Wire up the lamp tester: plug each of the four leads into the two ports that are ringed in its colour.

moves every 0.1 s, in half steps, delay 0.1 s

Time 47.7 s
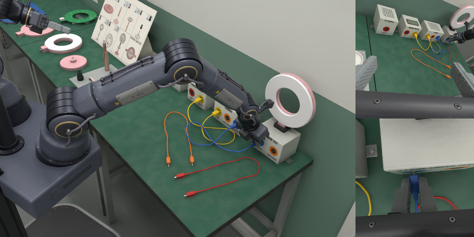C538 R578717498533590527563500422012e507611456 L406643561591541509527460413110e315570508

hold
R504498505
R496498498
R495498497
hold
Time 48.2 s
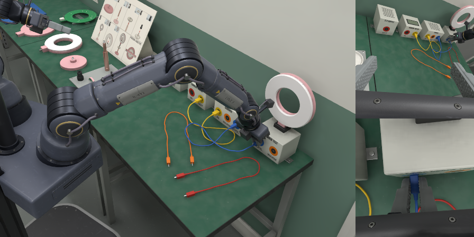C538 R578717499535590527562500422012e507610456 L406643561591541509527460413110e315570508

hold
R496498500500500500516
hold
hold
R496498498
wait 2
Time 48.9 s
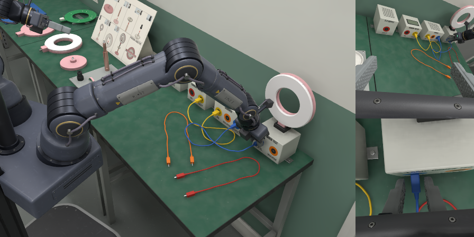C538 R578717498535590527562500422028e507610456 L406643561591541509527460413110e315570508

hold
R485472490500506500500
R470448480500516500500
R461446475500528500500
R459466478500540500500
R460486481499554502500
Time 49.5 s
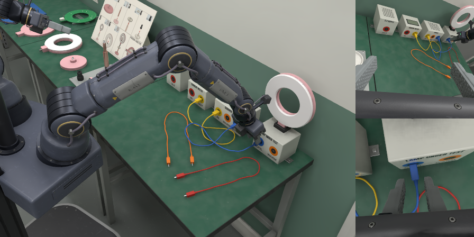C538 R572709494538590522550500413028e499598460 L406643561591541509527460413110e315570508

R460496481499560502500
R460500481499564502500
R459500478499566502500
R461500479499566502500
R461500479499566502500
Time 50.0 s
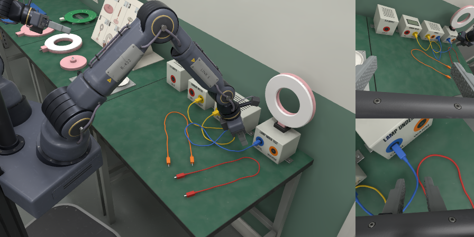C538 R562708490543590499497500400028e486595486 L406643561591541509527460413110e315570508

R460500481499564502500
R458500480501564503500
R461500479502564501500
R461500479500564500500
R460500481499564502500
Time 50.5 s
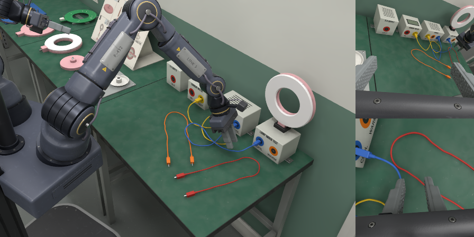C538 R552708485534591476442500419028e475600503 L406643561591541509527460413110e315570508

R460502481501566503500
R459502478502566501500
R461502479502562501500
R461500479502564501500
R461500479502564501500
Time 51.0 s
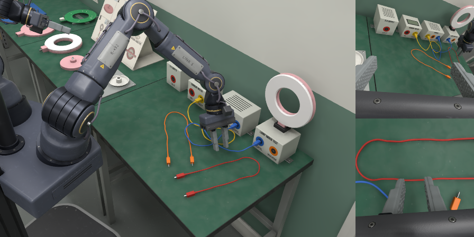C538 R541709480514592463406500465028e472607511 L406643561591541509527460413110e315570508

R459500478502566501500
R460502481502564501500
R460502481503564499500
R460500481503564499500
R459500478502564501500
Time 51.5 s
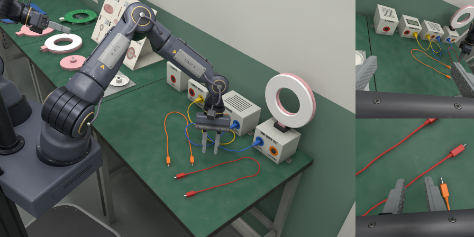C538 R531709475491592463403500523028e474610511 L406643561591541509527460413110e315570508

R459500478500564500500
R458502480501564498500
R460500481501564498500
R461502479503562499500
R463508480503560499500
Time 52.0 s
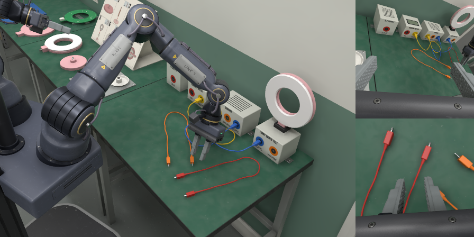C538 R521709470473593475432501574028e477610509 L406643561591541509527460413110e315570508

R462518482501552498500
R466524484500540500500
R478518490500522500500
R491506495
R496500498
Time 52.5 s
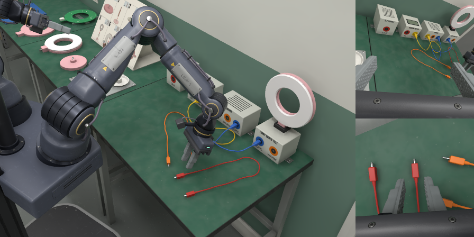C538 R513714467467593486462500593028e480611507 L406643561591541509527460413110e315570508

hold
R498502499
R493520496499498502500
R485540494499498506500
R483548493499498506500
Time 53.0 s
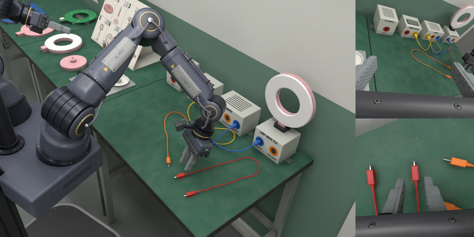C538 R512718466465593485461500592028e482614508 L406643561591541509527460413110e315570508

R483544493498498504500
R486534492
R489524494
R495512497
hold
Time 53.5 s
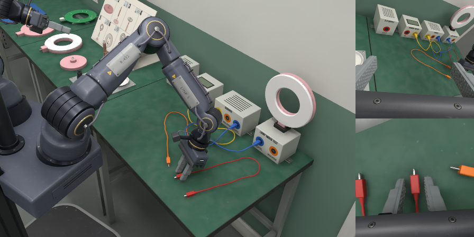C538 R509727465464592484461500592028e484619508 L406643561591541509527460413110e315570508

hold
R498498499500500500472
hold
hold
hold
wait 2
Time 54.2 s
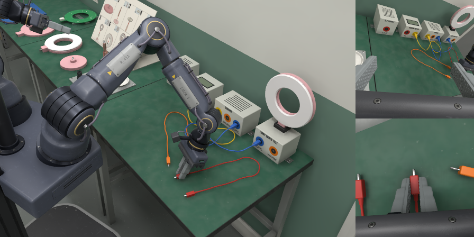C538 R509727465464592484461500592012e484619508 L406643561591541509527460413110e315570508

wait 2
R504466505500496500500
R510434512500490500500e469462506
R507430524500478500500e457460513
R504444536500466500500e451468519
R501464548500454500500
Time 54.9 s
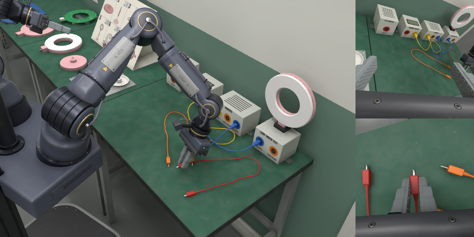C538 R510714470466592479447500585012e476612511 L406643561591541509527460413110e315570508

R500474559500442500500
R498484563500438500500
R497486564500436500500
R496486566500434500500
R496486566500434500500
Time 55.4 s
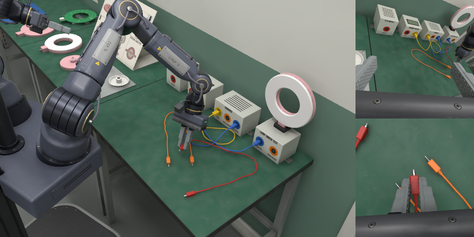C538 R510709487483592464410500544012e460607517 L406643561591541509527460413110e315570508

R497490564500436500500
R497492564500436500500
R497492564500436500500
R497492564500436500500
R499494565500434500500
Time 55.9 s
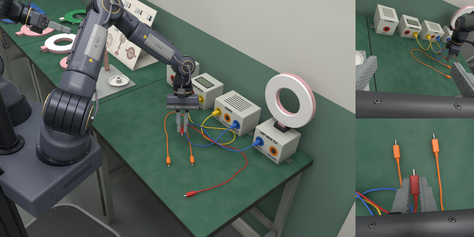C538 R510707504506592460401500486012e446604520 L406643561591541509527459413110e315570508

R497494564500434500500
R497496564500436500500
R497498564502434501500
R499500565502434501500
R499502565500434500500
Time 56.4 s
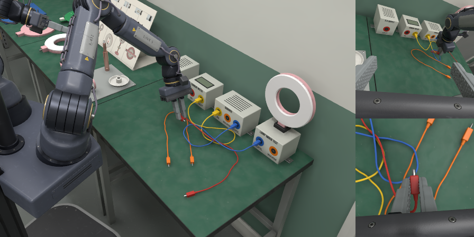C538 R509706522527592470426500432012e438601519 L406643561591541509527459413110e315570508

R497504564500434500500
R496504566501434498500
R497504564501438498500
R499506565500436500500
R500508564502436501500
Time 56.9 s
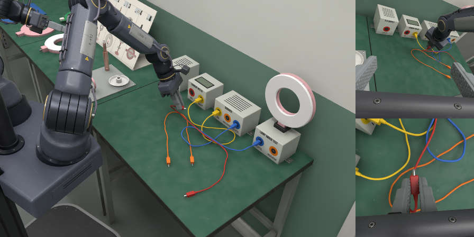C538 R509708539540591490477499403012e438599517 L406643561591541509527459413110e315570508

R498510563502434501500
R498510563500436500500
R497510564500436500500
R499512565502436501500
R502514560503440499500
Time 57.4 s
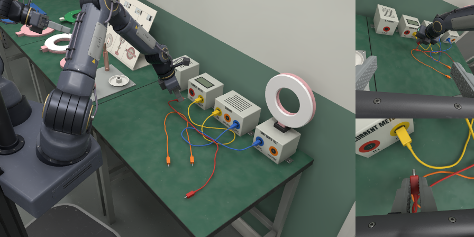C538 R508711557538592514535499407012e449597514 L406643562591541509527459413110e315570508

R510516558503450499500
R517520552500462500500
R527520544500476500500
R528520533500488500500
R517510518502496501500
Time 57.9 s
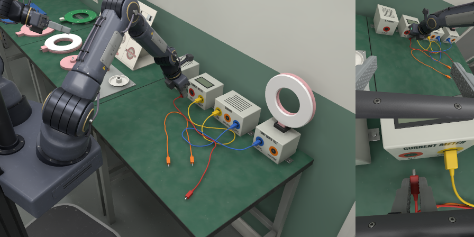C538 R514716570532591525562499422012e463604514 L406643561591541509527459413110e315570508

hold
hold
R499498497
hold
R504498500
R507498504
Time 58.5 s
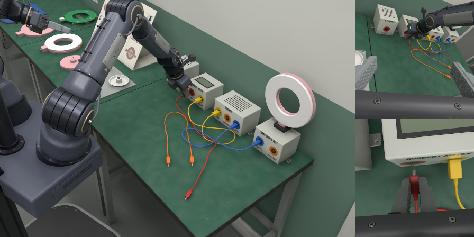C538 R515717571532591525562500422012e464605514 L406643561591541509527459413110e315570508

R507498504
R507498504
R507498504
R507498504
R510498507
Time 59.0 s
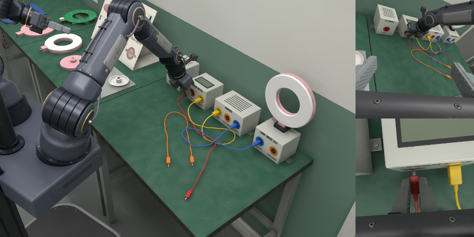C538 R516717572532591525562500422012e466606514 L406643561591541509527459413110e315570508

R515498510
R518498512
R520498513
R517498511
R513500509504500497500
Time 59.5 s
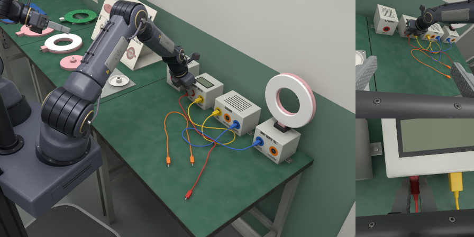C538 R518717574530592524563500422012e467608514 L406643561591541509527460413110e315569508

R507500504
R499500497
R497498496
R497498496
R497498496
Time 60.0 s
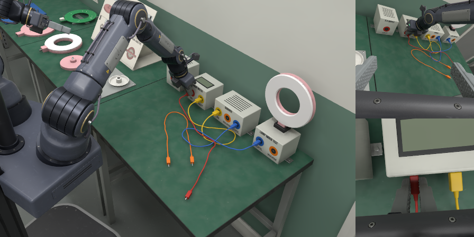C538 R518717574531591525563500422012e467607514 L406643562591541509527459413110e315570508

hold
R497498496500500500516
hold
hold
hold
hold
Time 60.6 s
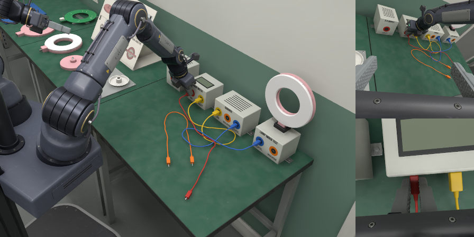C538 R518717573532591525563500422024e466607514 L406643561591541509527459413110e315570508

hold
hold
hold
R491472479500506500500
R483448459500516500500
R484448441500530500500
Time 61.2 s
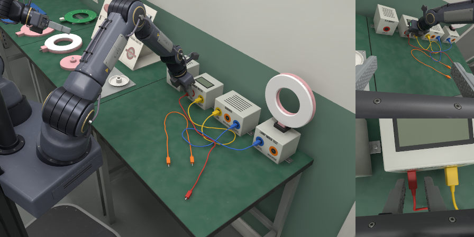C538 R516712570533591524559500419028e463602512 L406643561591541509527459413110e315570508

R491468427500542500500
R499486413500552500500
R502496406500560500500
R504500403498564499500
R504502400498564499500
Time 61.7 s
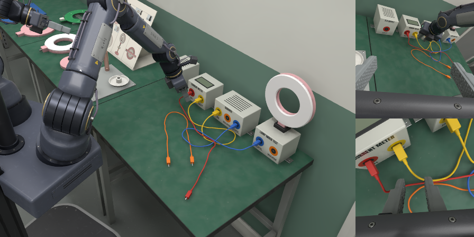C538 R515708548540591506515500401028e450596513 L406643561591541509527459413110e315570508

R504502398498566499500
R504502400500564500500
R503502402500564500500
R504502400498564499500
R504500400498564499500
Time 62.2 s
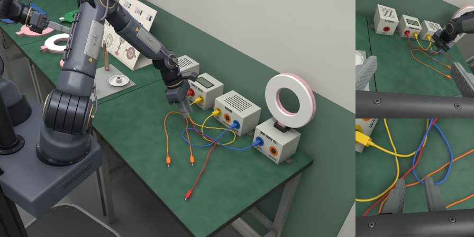C538 R516708521537591482456500410028e444597515 L406643561591541509527459413110e315570508

R504500400500564500500
R504502400500564500500
R504502400498564499500
R504502400498564499500
R504502403500564500500
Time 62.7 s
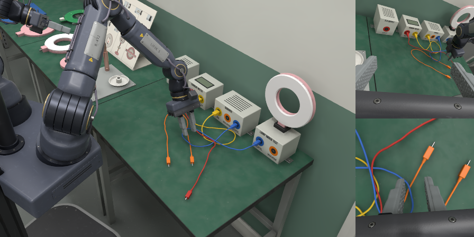C538 R517709496521591464414500449028e450600516 L406643561591541509527459413110e315570508

R504502400500566500500
R504502400500564500500
R504500403500562500500
R504500400499564502500
R503504402497562501500
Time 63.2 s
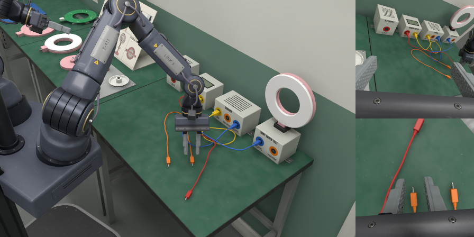C538 R518709470497591458400500506028e465603512 L406643561591541509527459413110e315570508

R501508405498560499500
R500518416500550500500
R497524428500540500500
R497518455500522500500
hold
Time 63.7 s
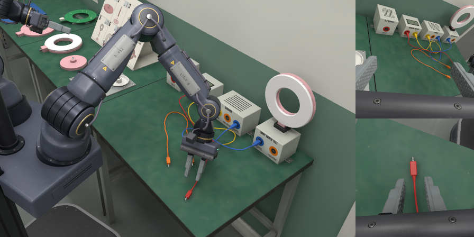C538 R518714450480591463411500546028e482609504 L406643561591541509527460413110e315570508

hold
hold
R494520490
R491542484
R488548480500498500500
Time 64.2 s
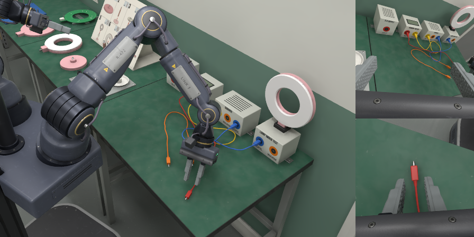C538 R517718448480591462411500546028e484611504 L406643561591541509527460413110e315570508

R490544481
R492532485
R494524490
hold
hold
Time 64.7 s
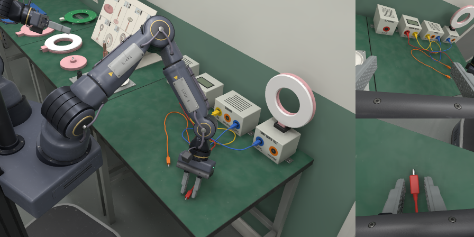C538 R515726445481591462411500545028e488616503 L406643561591541509527460413110e315570508

hold
R498500499500500500472
hold
hold
hold
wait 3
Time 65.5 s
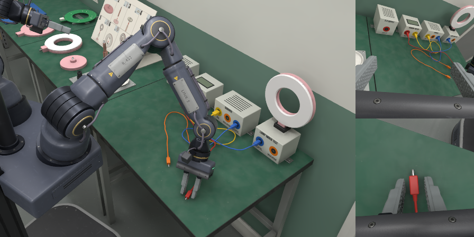C538 R515726445481591462411500545028e488616503 L406643561591541509527460413110e315570508

hold
hold
hold
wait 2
R502466510500496500500
R502434522500492500500
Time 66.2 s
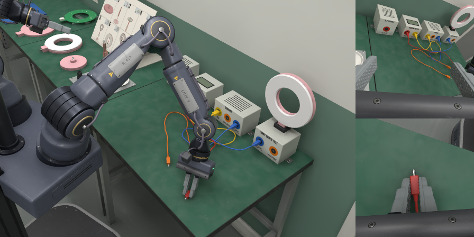C538 R516724446481590462410500544012e486614503 L406643561591541509527460413110e315570508

R496430541500484500500
R490444558500472500500
R485462578500460500500
R482472593500450500500
R478482604500444500500
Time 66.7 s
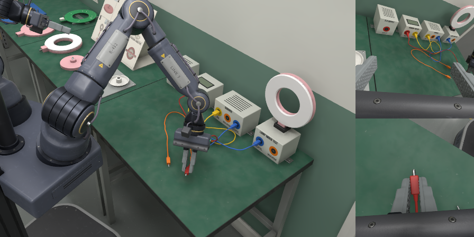C538 R514711463493591458401500517012e467602510 L406643561591541509527460413110e315570508

R478484606500442500500
R477486608500440500500
R478488606500442500500
R477490608500440500500
R478490609500440500500
